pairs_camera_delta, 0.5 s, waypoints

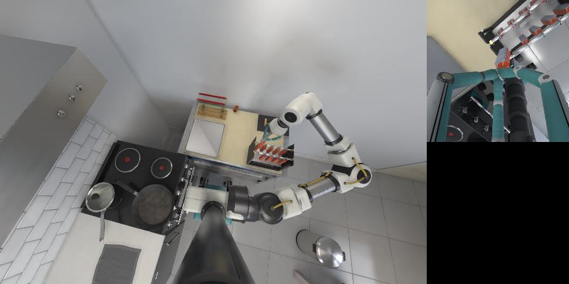R 293 -18 818, -8 34 94, 13 94 -33, 0, tips 0 -5 199, 5 2 199, -5 3 199. Camera 1132, -1 -36 -93

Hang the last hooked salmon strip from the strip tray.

position x=+18 y=+39 z=+82 rotation rx=+0.5 ry=-1.0 rz=-3.4 thumb thumb_x=+0 thumb_y=+5 thumb_z=-2 index index_x=-5 index_y=-2 index_z=-3 middle middle_x=+6 middle_y=-5 middle_z=-3
